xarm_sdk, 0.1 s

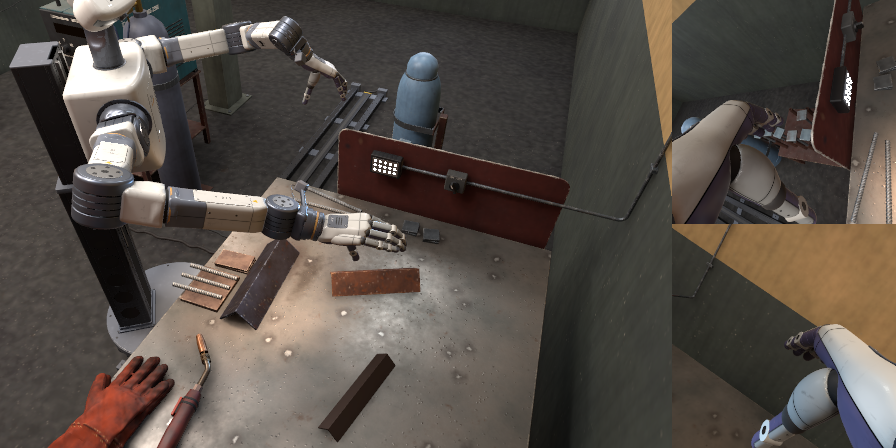R 577 -618 341, 60 -14 -79, 72 -32 61, 96, tips 15 -12 123, 21 106 124, 4 106 125, -13 107 122, -28 104 102. L 611 -7 363, 0 0 -100, -100 0 0, 96, tips 15 12 123, 21 -106 124, 4 -106 125, -13 -107 122, -28 -104 102. Base. Camera 288 -1312 1091, 20 71 -68, 97 -26 2
right.set_servo_cartesian([576.8, -618.3, 341.4, 142.1, -5.1, 70.2])
right.set_gripper_position(850)
right.move_thumb(15.0, -12.1, 123.1)
right.move_index(21.1, 105.7, 124.2)
right.move_middle(4.0, 106.4, 125.3)
right.move_ring(-12.5, 106.7, 121.6)
right.move_little(-28.1, 104.4, 102.2)
left.set_servo_cartesian([611.1, -6.7, 363.1, 180.0, 0.0, -90.0])
left.set_gripper_position(850)
left.move_thumb(15.1, 12.0, 123.1)
left.move_index(21.1, -105.7, 124.2)
left.move_middle(4.0, -106.2, 125.3)
left.move_ring(-12.5, -106.9, 121.6)
left.move_little(-28.1, -104.4, 102.2)
base.move(0.0, 0.0, 0.0)

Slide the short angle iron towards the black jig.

right.set_servo_cartesian([581.1, -686.1, 326.7, 140.6, -7.5, 57.9])
right.move_thumb(14.9, -12.0, 123.1)
right.move_index(21.1, 105.6, 124.3)
right.move_ring(-12.6, 106.7, 121.6)
left.set_servo_cartesian([611.1, -6.7, 362.9, 180.0, 0.0, -90.0])
base.move(0.1, 0.2, 0.0)
